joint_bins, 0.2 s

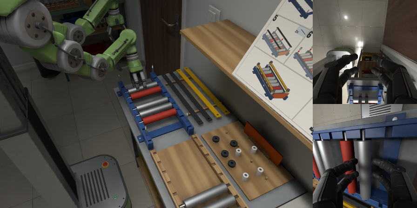R joints -46 32 1 59 112 136 82, 441 76 49, 1 -39 -92, 0 92 -39, 31, tips 18 -23 146, 18 24 146, -18 24 146, -18 -23 146. L joints 32 -5 52 69 67 -156 -145, 442 421 170, 0 0 -100, 100 0 0, 33, tips 18 25 147, 18 -25 147, -18 -25 147, -18 25 147. Torso joints 813. Base. Camera 190 -835 799, 25 69 -68, 92 -39 -5

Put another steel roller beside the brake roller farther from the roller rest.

128 128 128 128 128 128 128 64 128 128 128 128 128 128 128 128 128 128 128 128 128 128 128 128 128 128 128 67 128 128 128 128 128 128 128 128 128 128 128 128 128 128 128 128
